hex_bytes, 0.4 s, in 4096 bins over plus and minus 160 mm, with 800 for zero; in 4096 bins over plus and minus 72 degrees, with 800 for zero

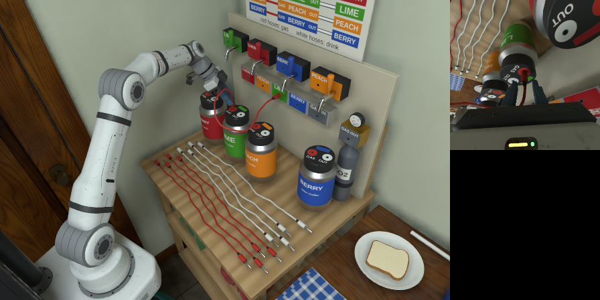R -43 695 1046, 52 85 -9, 16 0 99, 30. Base. Camera 966, -6 67 74, 100 9 0

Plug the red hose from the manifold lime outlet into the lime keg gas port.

75078536F77C8D2802B90800800800
